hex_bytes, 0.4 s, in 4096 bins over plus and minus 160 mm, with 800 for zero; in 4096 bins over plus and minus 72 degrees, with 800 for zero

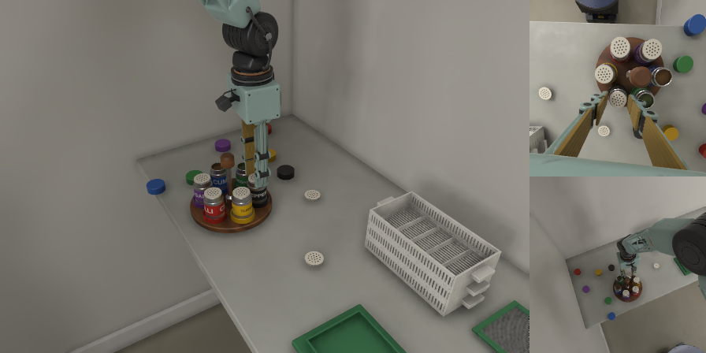R -37 584 868, 0 100 0, -40 0 92, 49. Camera 694, -2 57 82, 100 3 0

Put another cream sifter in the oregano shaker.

7FD7E571C800800800B8B
